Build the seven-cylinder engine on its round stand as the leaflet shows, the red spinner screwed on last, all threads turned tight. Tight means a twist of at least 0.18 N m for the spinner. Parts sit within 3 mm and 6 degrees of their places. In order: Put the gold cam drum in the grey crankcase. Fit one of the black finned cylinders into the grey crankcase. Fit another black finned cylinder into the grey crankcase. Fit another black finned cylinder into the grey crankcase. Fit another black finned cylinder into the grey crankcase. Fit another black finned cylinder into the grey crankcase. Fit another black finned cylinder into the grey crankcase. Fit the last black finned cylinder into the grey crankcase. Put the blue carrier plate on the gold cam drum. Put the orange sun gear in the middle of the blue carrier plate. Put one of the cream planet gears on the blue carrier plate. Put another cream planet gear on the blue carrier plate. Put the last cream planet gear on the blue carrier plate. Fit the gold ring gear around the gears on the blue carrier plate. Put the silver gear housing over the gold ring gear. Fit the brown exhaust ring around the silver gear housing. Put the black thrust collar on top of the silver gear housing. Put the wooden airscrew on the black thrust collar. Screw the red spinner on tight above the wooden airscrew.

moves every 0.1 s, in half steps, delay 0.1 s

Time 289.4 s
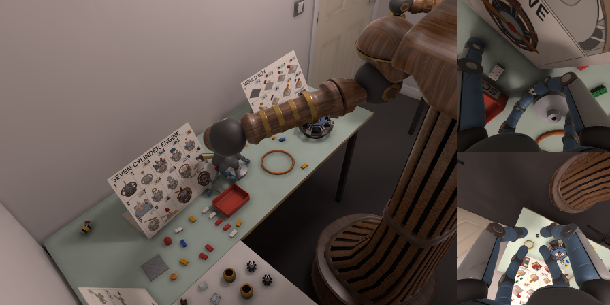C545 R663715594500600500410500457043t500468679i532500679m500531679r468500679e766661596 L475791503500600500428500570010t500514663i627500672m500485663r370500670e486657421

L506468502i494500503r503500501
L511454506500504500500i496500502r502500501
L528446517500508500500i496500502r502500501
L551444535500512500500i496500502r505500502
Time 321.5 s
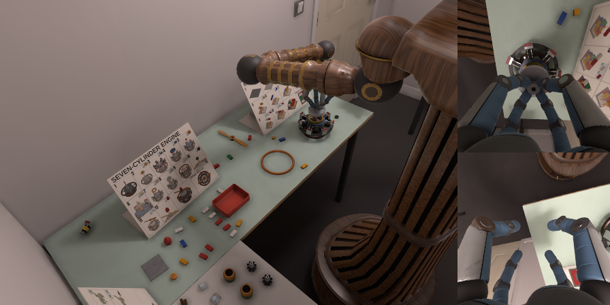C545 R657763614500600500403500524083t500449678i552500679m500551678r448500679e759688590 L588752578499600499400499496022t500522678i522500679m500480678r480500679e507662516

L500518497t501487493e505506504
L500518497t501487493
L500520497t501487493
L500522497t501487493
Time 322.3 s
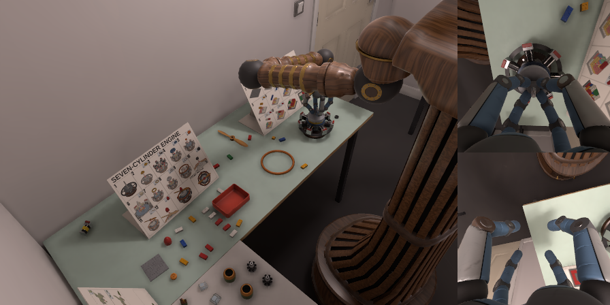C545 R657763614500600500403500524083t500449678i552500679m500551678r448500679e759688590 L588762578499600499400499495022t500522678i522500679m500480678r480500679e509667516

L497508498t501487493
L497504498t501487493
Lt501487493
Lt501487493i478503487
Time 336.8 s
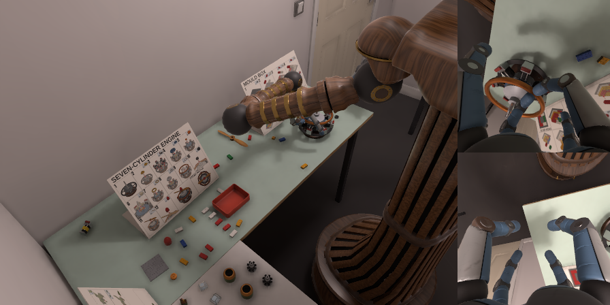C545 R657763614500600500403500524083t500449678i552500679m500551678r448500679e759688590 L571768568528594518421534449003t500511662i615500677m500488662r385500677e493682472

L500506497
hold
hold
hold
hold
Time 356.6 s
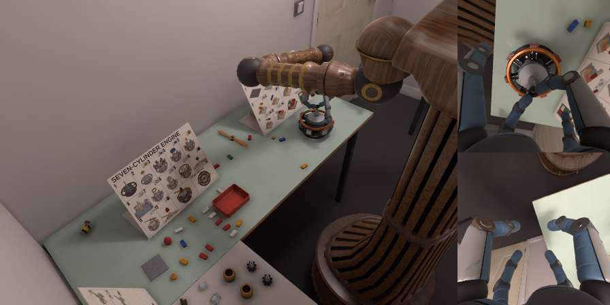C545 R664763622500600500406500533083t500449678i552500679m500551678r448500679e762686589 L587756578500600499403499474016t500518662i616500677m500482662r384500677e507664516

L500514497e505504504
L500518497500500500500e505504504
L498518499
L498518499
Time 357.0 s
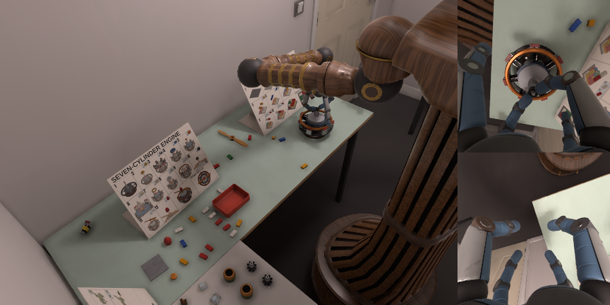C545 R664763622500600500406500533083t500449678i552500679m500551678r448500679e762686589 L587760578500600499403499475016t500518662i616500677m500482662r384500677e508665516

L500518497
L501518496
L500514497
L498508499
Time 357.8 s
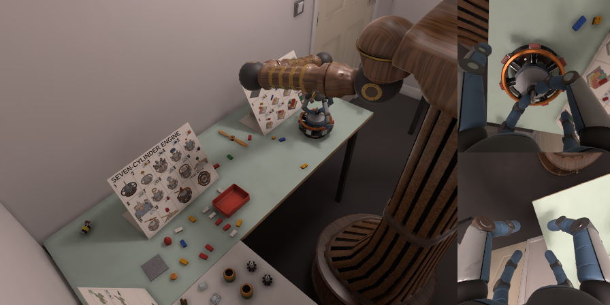C545 R664763622500600500406500533083t500449678i552500679m500551678r448500679e762686589 L587765578500600499403499475016t500518662i616500677m500482662r384500677e509668516

Lt500498498m500503498
Lt500501500m500501500
Lm500499500
Lt500502500m500498500
Lm500498499
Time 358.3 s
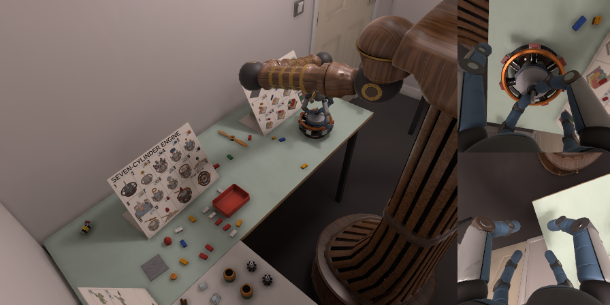C545 R664763622500600500406500533083t500449678i552500679m500551678r448500679e762686589 L587765578500600499403499474019t500519662i616500677m500481663r384500677e509668516

Lt500503499m500497499
Lt500505500i513500494m500494500r487500494
Li517500491r480500489
Lt500503501i521500488r477500486
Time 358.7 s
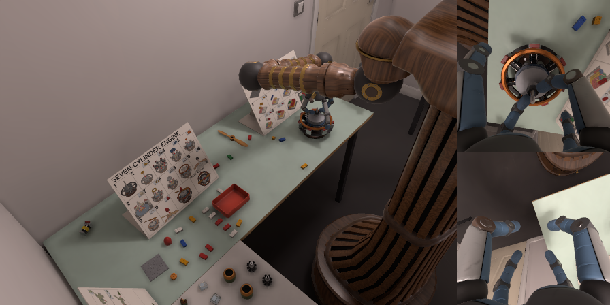C545 R664763622500600500406500533083t500449678i552500679m500551678r448500679e762686589 L587765578500600499403499474027t500523662i622500674m500477662r378500675e509668516

Li516500489
Lt500501500i513500490r488500491
Lt500501500i509500493r493500494
Lr495500495
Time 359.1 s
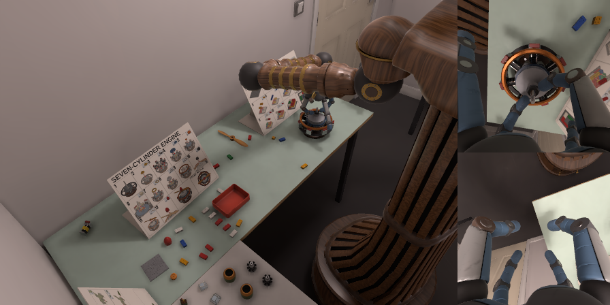C545 R664763622500600500406500533083t500449678i552500679m500551678r448500679e762686589 L587765578500600499403499474031t500525663i640500663m500474663r360500662e509668516

hold
Li501500499
L500488497
L500472497
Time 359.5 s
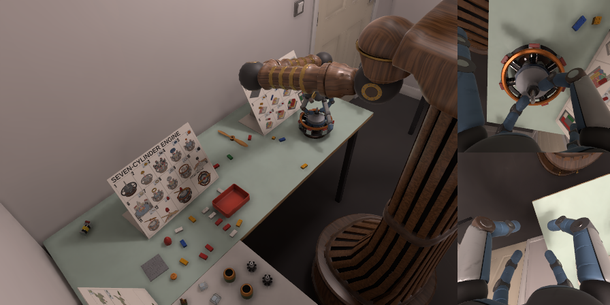C545 R664763622500600500406500533083t500449678i552500679m500551678r448500679e762686589 L587765578500600499403499474032t500526663i646500658m500474663r355500658e509668516

L498460496r499500500
L499454494501500498500
L501458496e494478501
L500472497e496482502
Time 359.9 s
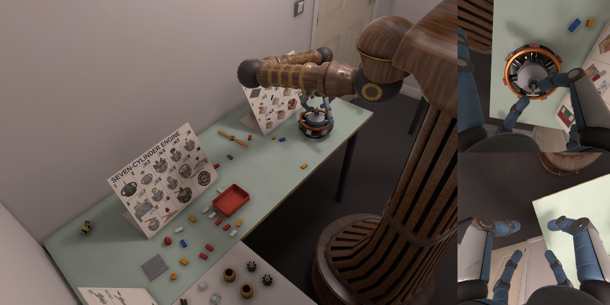C545 R664763622500600500406500533083t500449678i552500679m500551678r448500679e762686589 L587757578500600499403500474032t500526663i646500658m500474663r353500657e507665515

L498484499e499492502
L500492497500500500500e500494503
L500494497e502496504
hold
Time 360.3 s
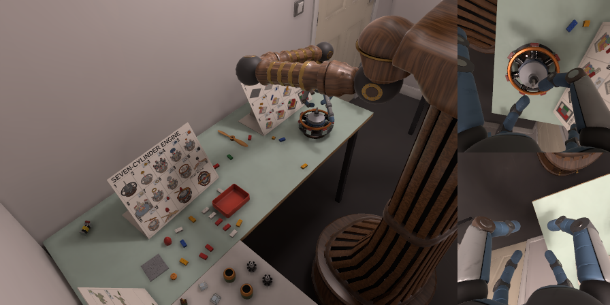C545 R664763622500600500406500533083t500449678i552500679m500551678r448500679e762686589 L587753578500600500403500474032t500526663i646500658m500474663r354500658e507661516

hold
hold
Lt500503503i498500501m500497503r502500501
Lt500521513i490500508m500480512r510500508
Lt500547519i478500515m500455519r521500514
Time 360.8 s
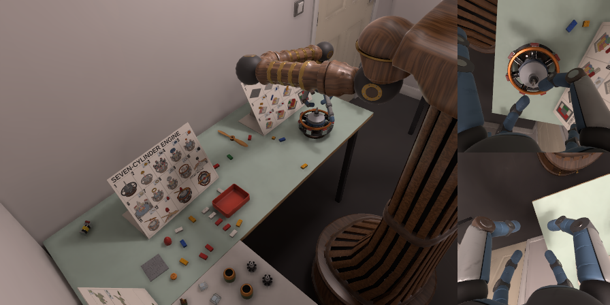C545 R664763622500600500406500533083t500449678i552500679m500551678r448500679e762686589 L587753578500600500403500474035t500527664i644500659m500473664r356500660e507661516

Lt500568514i470500518m500433515r527500515
Lt500561503i473500514m500438505r521500510
Lt500539497i483500508r515500506
Lt500517497m500478496
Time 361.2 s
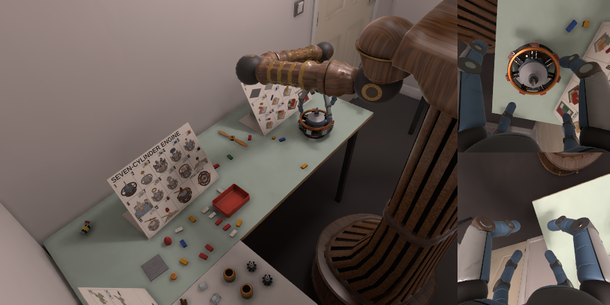C545 R664763622500600500406500533083t500449678i552500679m500551678r448500679e762686589 L587753578500600500403500474161t500592682i617500676m500412683r383500676e507661516

Lt500506499
Lm500495499r502500501
hold
L492498497500498500500t500491500i494500500m500506500r506500500
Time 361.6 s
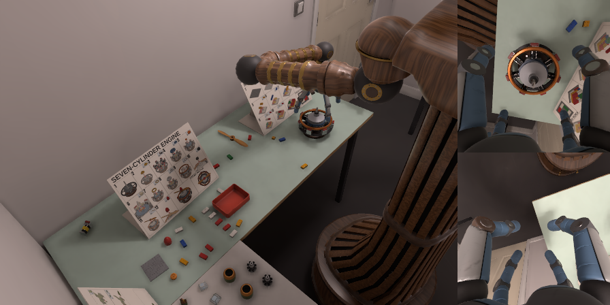C545 R664763622500600500406500533083t500449678i552500679m500551678r448500679e762686589 L587753578500600500403500474195t500610679i610500679m500390679r389500678e507661516

L478494496500496500500t500488500i489500500m500511500r512500500
L461488495500492500500t500489500i489500500m500511500r512500500
L444484494500488500500t500492500i489500500m500510500r511500500
L429480493500482500500t500495500i489500500m500511500r511500500
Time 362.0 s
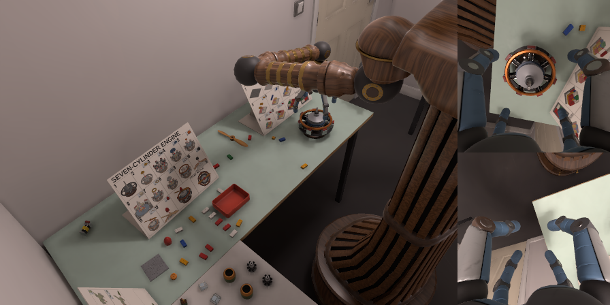C545 R664763622500600500406500533083t500449678i552500679m500551678r448500679e762686589 L583752578500600499404500471179t500599679i600500679m500400679r401500679e504660513

L415476492500476500500t500495500i489500500m500511500r511500500e462484445
L403474490500470500500t500495500i489500500m500511500r511500500e461482439
L398472491502464501500t500493500i489500500m500511500r512500500e464480439
L393470490502458501500t500493500i489500500m500511500r512500500e469482440
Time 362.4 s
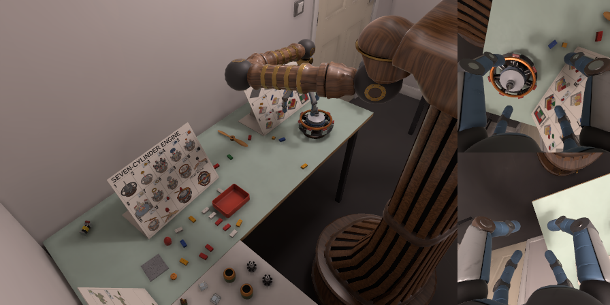C545 R664763622500600500406500533083t500449678i552500679m500551678r448500679e762686589 L564747577500600500411500455159t500592679i587500679m500413679r413500679e496657500

L392468492500456500500t500492500i489500500m500511500r512500500e471486439
L392470492500456500500t500492500i489500500m500511500r512500500e474484442
L392470492500454500500t500491500i489500500m500511500r512500500e480484448
L391470490500454500500t500491500i488500500m500512500r512500500e483484454
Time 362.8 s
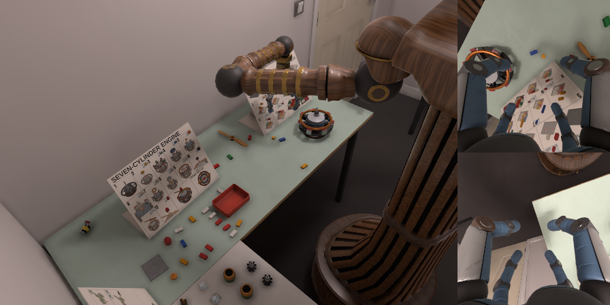C545 R664763622500600500406500533083t500449678i552500679m500551678r448500679e762686589 L541740576501600501431501428137t500582679i574500679m500426679r427500679e489653486

L393472490499454502500t500491500i488500500m500512500r512500500
L393472490499454502500t500491500i488500500m500512500r512500500
L392474492500454500500t500489500i488500500m500513500r512500500
L391480490502456501500t500488500i487500500m500513500r512500500e492486471
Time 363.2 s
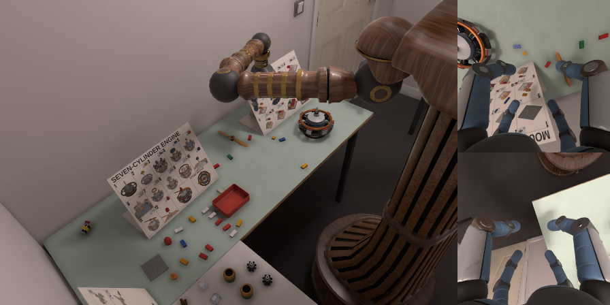C545 R663762622500600500406500533083t500449678i552500679m500551678r448500679e762686589 L517734574501600500460500408112t500571679i560500679m500439679r441500679e485650475

L391486490500460503500t500488500i487500500m500513500r512500500
L392498492500464503500t500487500i487500500m500513500r512500500
L397518493500468500500t500487500i487500500m500513500r513500500
L417540493500474500500t500487499i487500499m500513499r513500499e503522500
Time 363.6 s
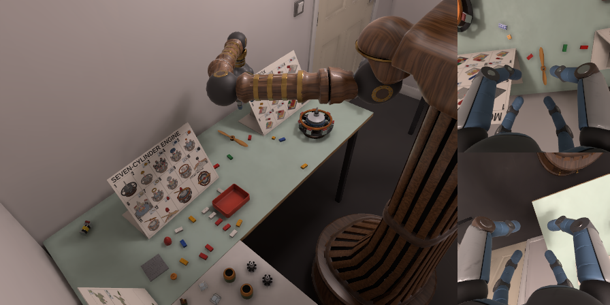C545 R663762622500600500406500533083t500449678i552500679m500551678r448500679e762686589 L493732573500600500491500400082t500556679i546500679m500455679r455500679e484649469

L451560495500480503500t500487499i488500499m500512499r511500499e505530507
L480580497502488504500t500487500i494500500m500506500r506500500e507542513
L496596499t500488500i495500500m500504500r504500500e510552516
L503600500t500498500i498500500r501500500e514556518
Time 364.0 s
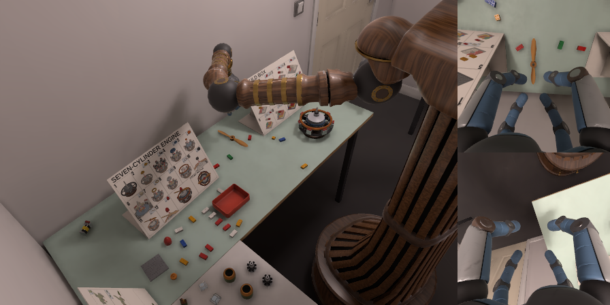C545 R663763622500600500406500533083t500449678i552500679m500551678r448500679e762686589 L479745572501600500507500400052t500540679i532500679m500468679r468500679e484656469

L504594498t500495498i488500496m500512496r511500496e515554517
L504582498t500497500i499500500m500501500r501500500e515548517
L504570498t500496499i495500498m500505498r504500498e514542518
L503560500t500490496i489500494m500511494r511500494e512534517
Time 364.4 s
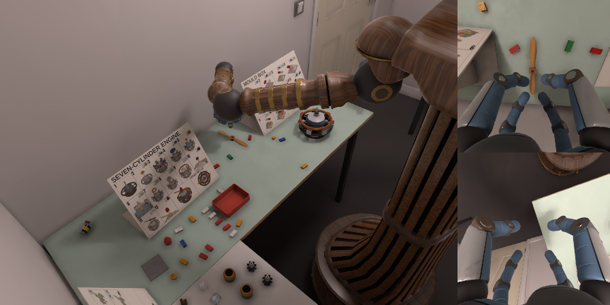C545 R663762622500600500406500533083t500449678i552500679m500551678r448500679e762686589 L479765572500600500507500400038t500533678i525500677m500475677r475500677e487667471

L503548500t500498500i504500501m500497501r497500501
L501534498t500497499i498500499m500502499r503500499
L501520496t500504503i510500505m500490505r491500505
L502512497500500500500t500502502
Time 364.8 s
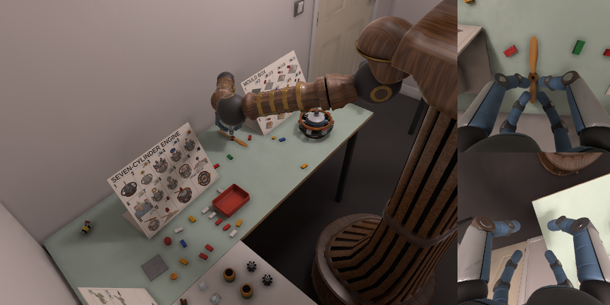C545 R663762622500600500406500533083t500449678i552500679m500551678r448500679e762686589 L479777572500600500507500400032t500528677i524500676m500476676r476500676e489673473

L501506498m500494502
L501502498
L501500498i501500500
hold
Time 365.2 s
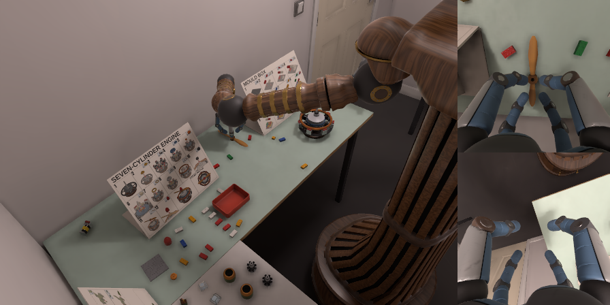C545 R663762622500600500406500533083t500449678i552500679m500551678r448500679e762686589 L480779572500600500507500400040t500530679i529500679m500470679r471500679e490674473

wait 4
L503496500
hold
L501498498
hold
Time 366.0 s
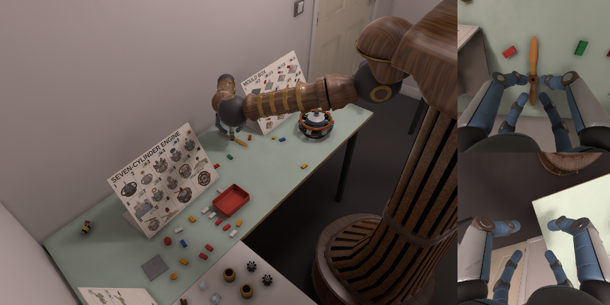C545 R663762622500600500406500533083t500449678i552500679m500551678r448500679e762686589 L480779572500600500507500400040t500530679i530500679m500470679r471500679e490674473

hold
L502510501
L503520502500502500500
L502530501499504502500
L501534498
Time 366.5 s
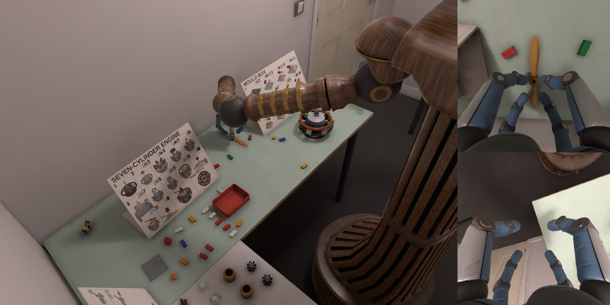C545 R663762622500600500406500533083t500449678i552500679m500551678r448500679e762686589 L480782573500600500506500400040t500530679i530500679m500470679r471500679e491676474

L502532497
L500524497e509510515
L501516498
L501510498
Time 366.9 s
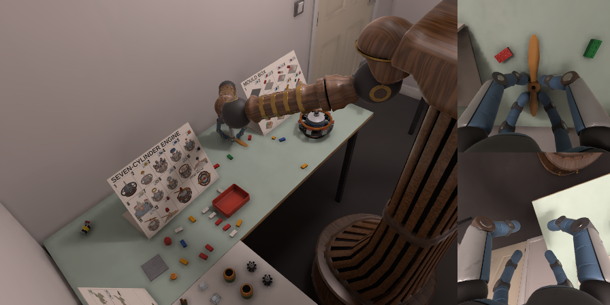C545 R663762622500600500406500533083t500449678i552500679m500551678r448500679e762686589 L480788573500600500505500400040t500530679i530500679m500470679r471500679e492679476

L500506497
L501502498
L501500498
hold
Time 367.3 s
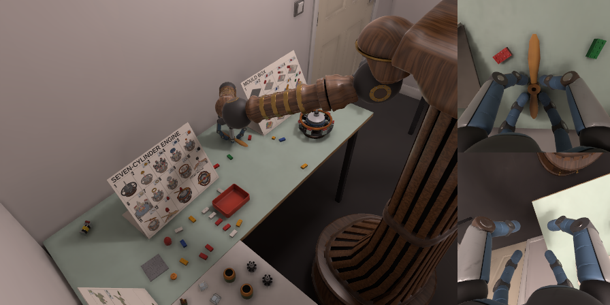C545 R663762622500600500406500533083t500449678i552500679m500551678r448500679e762686589 L480790573500600500505500400040t500530679i530500679m500470679r471500679e493680477

hold
Lt500494500i495500500m500505500r505500500
hold
Lt500494500i495500500r506500500
Lt500494500i495500500m500505500r506500500
Lt500494500i495500500m500505500r506500500
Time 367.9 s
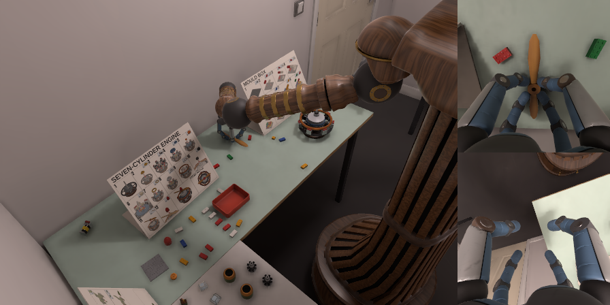C545 R663762622500600500406500533083t500449678i552500679m500551678r448500679e762686589 L480790573499600500505500400028t500523679i525500679m500475679r476500679e493680477

Lt500494500i495500500m500505500r506500500
Lt500498499i498500499m500501499r502500499
Lt500496497i494500497m500506497r506500496
Lt500493495i490500494m500510494r511500493
Lt500491495i488500493m500513493r513500493
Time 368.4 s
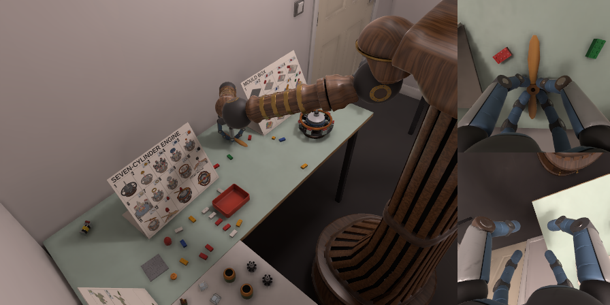C545 R663762622500600500406500533083t500449678i552500679m500551678r448500679e762686589 L480790573499600500505500400024t500520679i523500679m500477679r479500679e493680477

hold
Lm500511494
Li489501495
hold
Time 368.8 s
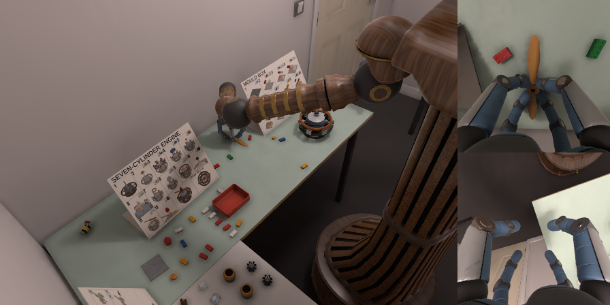C545 R663762622500600500406500533083t500449678i552500679m500551678r448500679e762686589 L480790573500600500505500400022t500519679i521500678m500478678r480500679e493680477

hold
L501488498
L501474498
L500462497
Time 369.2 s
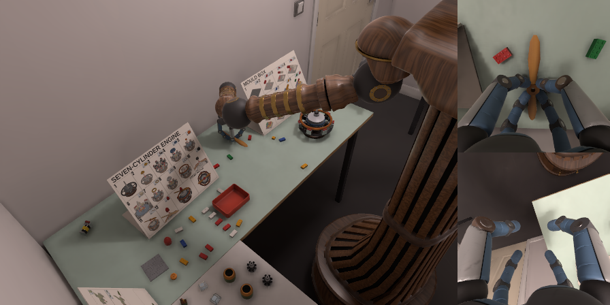C545 R663763622500600500406500533083t500449678i552500679m500551678r448500679e762686589 L480789573499600500505500400022t500519679i522500678m501478678r480500678e493679477

L501452498
L501432498e485464496
L500414497e482452494
L500394497e482446491
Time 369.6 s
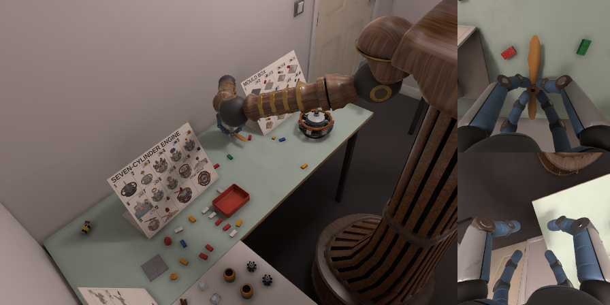C545 R663763622500600500406500533083t500449678i552500679m500551678r448500679e762686589 L480778573499600500505500400022t500519679i522500678m501478678r480500678e490674474

L501380498e483440492
L501372498e485438493
L500372497m499511495e487434497
L503380500500504497500e490436497
